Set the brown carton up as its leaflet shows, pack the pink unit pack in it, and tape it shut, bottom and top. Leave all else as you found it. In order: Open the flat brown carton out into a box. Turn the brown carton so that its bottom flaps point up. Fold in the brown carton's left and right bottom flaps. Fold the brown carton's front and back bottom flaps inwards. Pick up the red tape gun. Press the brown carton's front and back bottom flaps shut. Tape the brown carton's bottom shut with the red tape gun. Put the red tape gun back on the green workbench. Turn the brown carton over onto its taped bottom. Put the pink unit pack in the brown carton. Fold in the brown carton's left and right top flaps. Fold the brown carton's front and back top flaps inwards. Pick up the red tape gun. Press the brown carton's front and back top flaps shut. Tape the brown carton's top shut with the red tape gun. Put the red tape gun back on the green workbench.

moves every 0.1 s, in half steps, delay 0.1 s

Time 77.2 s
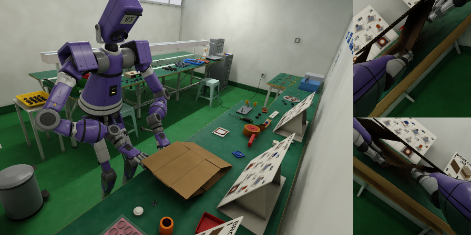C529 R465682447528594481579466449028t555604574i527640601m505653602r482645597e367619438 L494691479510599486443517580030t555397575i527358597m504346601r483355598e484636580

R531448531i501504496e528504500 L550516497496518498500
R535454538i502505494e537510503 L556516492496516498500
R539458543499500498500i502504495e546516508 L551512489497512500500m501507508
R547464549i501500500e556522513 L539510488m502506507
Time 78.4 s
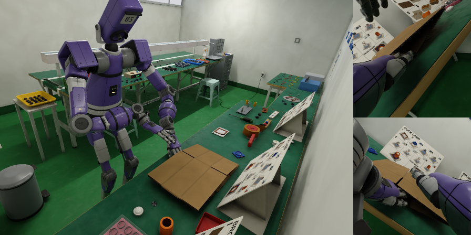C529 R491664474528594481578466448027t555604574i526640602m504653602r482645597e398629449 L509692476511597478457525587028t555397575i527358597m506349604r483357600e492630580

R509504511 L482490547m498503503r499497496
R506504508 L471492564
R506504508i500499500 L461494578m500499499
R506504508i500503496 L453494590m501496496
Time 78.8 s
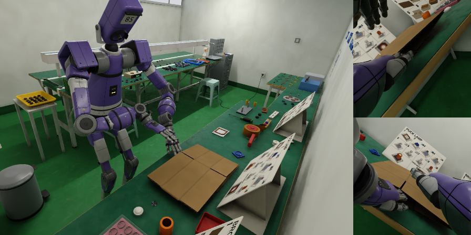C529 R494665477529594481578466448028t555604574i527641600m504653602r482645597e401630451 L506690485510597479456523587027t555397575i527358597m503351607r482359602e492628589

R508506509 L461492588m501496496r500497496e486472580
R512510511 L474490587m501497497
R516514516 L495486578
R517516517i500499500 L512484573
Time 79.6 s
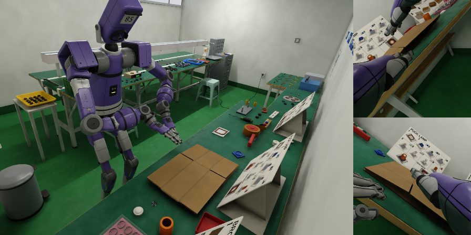C529 R499670483528594481578466448028t555604574i526642600m504653602r482645597e406632458 L501684518510597479456523587029t555397575i527358597m504347602r483358601e489612618

Ri500500499
Ri501500500
R496500495i501503496 L496502493
R475498479501498502500e475492471 L481508459499492498500
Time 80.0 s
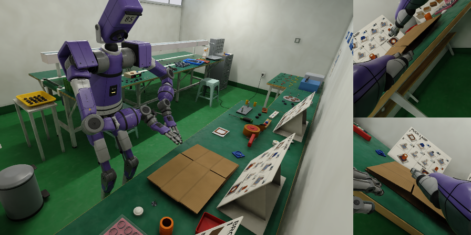C529 R500671484529594481578465448028t555604574i526640601m504653602r482645597e406633458 L502683520510597479456523587029t555397575i527358597m504347602r483358601e489610619

R452494459501496502500i500500499e451484452 L464514423495484497500
R438492445501494502500i500499500e434480443 L450518401493480495500e454600427
R436492446503494503500i500503496e432476447 L451516402495480494500
R436496446503496503500i500505494e429474450 L454518405493480495500
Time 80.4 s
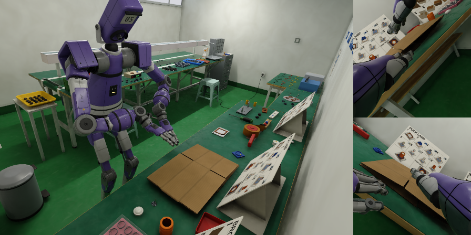C529 R492670477529594482580466450027t555604574i526639603m504653602r482645597e398630450 L496686507514597478449526582029t555397575i527358597m504347602r483358601e484624610

R438500448503496503500e427470457 L462518415493480495500
R431514446e421468462 L472520427495480497500
R427526444e419466469 L485520442496482495500
R424538444i500499500 L497520456496484495500
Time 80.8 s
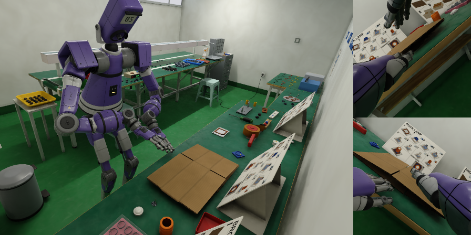C529 R478670465527595484582469452028t555604574i526641601m504653602r482645597e382624441 L489690488520595476438531572029t555397575i527358597m504347602r483358601e472639592

R426544447i501503496 L504518468497484497500
R437548454499498498500 L508516478497486497500
R451548460 L509512482497490497500
R464550470497500497500 L510508487499494498500
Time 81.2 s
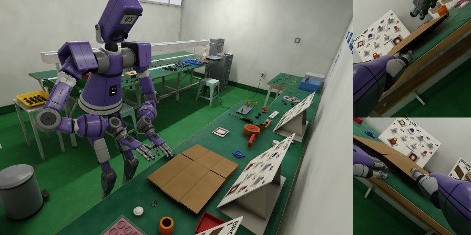C529 R463679454528595484582468453028t555604574i527640601m504653602r482645597e366618438 L489694481525594477431534564029t555397575i527358597m504347602r483358601e465644583

R475548477497502497500i500503496e484502506 L512504487500496500500
R488530489i500499500 L519502482
R496510495499500498500i500503496 L528500474
L535498470
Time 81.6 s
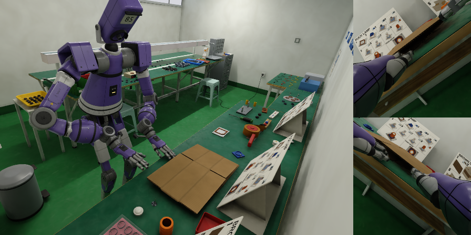C529 R457688449529594483582466453027t555604574i527640601m504653602r482645597e362618438 L492695478526594478429534562029t555397575i527358597m504347602r483358601e464645579

L537498469
L537500469501500502500
Ri500499500 L534500472r500497495
R502502499i500503496 L522498486505506506500
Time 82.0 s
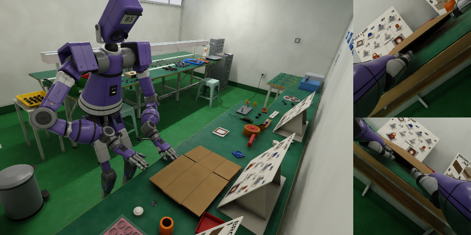C529 R457688449530594483581465453028t555604574i526641600m504653602r482645597e362618439 L499694471526594478429534562029t555397575i527358597m504347602r483357601e468644572

R502504499 L511494504510510512500r500497495e539484503
R503506497 L505492512513512515500r500497495
R505512496 L505490512516512516500r499498495
R506518495i500499500 L503488510516510516500
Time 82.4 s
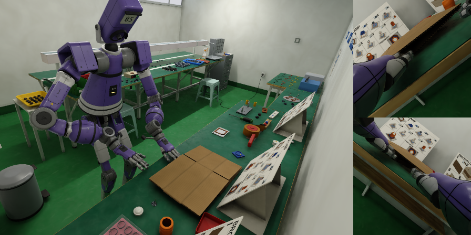C529 R458688449530594482581465453028t555604574i526641600m504653602r482645597e362618439 L502693471519596482431526567030t555397575i527358597m504346601r483356599e474641571

R506524492i501502497 L505488509516510516500i500499500r499500498
R506526492i501503496 L505486509517510517500i499500501m500502502r500500501
R506524492 L505486509516510516500i499500500
R503516495 L502492506512506511500m500503504r500502503
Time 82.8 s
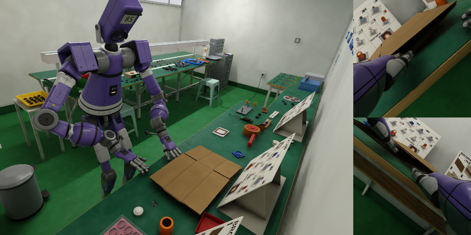C529 R459693447530594483581465453027t555604574i527640602m504653602r482645597e364620440 L503690473508599491434512574031t555397575i527356596m504345600r482355596e481638571

Lm500503504r500500501
Ri500503496 Lm500504505
Ri500503496 Lm500504504
R505500496 Lr500499499
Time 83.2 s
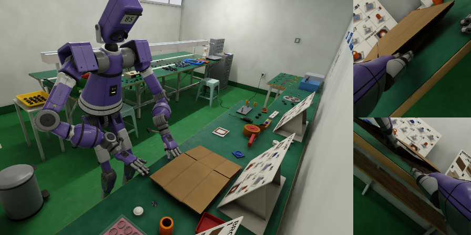C529 R459695447530594483581465453028t555604574i527640601m504653602r482645597e364621441 L503689474504600495436507577031t555397575i526357596m504345600r482354597e484636571

R526500481 Lm500505505r500499498
R546500464i500499500
R556498455i500503496e545500488
R556496455500502500500i500502497e548498488 Lm500505506r500499499
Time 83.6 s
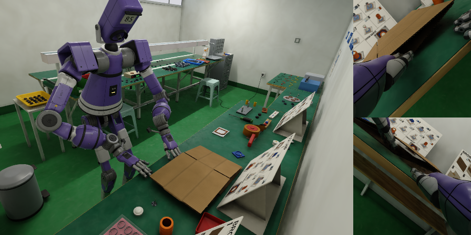C529 R464695443530594483581465453028t555604574i526640601m504653602r482645597e368622440 L503689474504600495436507577030t555397575i526357596m504345600r482355598e484636571

R553490463i500504495
R546478471
R535460489 Lm500506507r500498497
R530442501
